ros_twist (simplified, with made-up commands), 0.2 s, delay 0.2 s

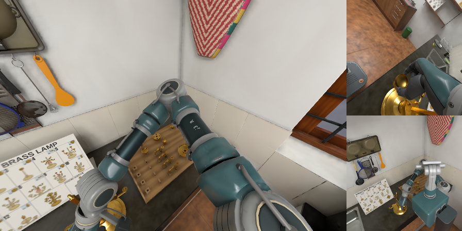R 284 102 189, 3 -1 -100, -35 94 -2, 24, tips 15 19 124, 15 71 125, 7 45 63, -10 42 56, -22 42 51. Base. Head -40 38. Camera 120 -58 702, 60 -51 -62, -64 -77 0

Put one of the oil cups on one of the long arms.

twist: {linear: {x: 0.001, y: -0.001, z: -0.008}, angular: {x: 0.00, y: 0.00, z: 0.00}}
gripper: {position: 0.009}
thumb: {thumb_x: 0.000, thumb_y: 0.000, thumb_z: 0.000}
index: {index_x: 0.000, index_y: 0.000, index_z: 0.000}
middle: {middle_x: 0.000, middle_y: 0.000, middle_z: 0.000}
ring: {ring_x: 0.000, ring_y: 0.000, ring_z: 0.000}
little: {little_x: 0.000, little_y: 0.000, little_z: 0.000}
cmd_vel: {linear: {x: 0.000, y: 0.000}, angular: {z: 0.00}}
head: {pan: 0.00, tilt: 0.00}
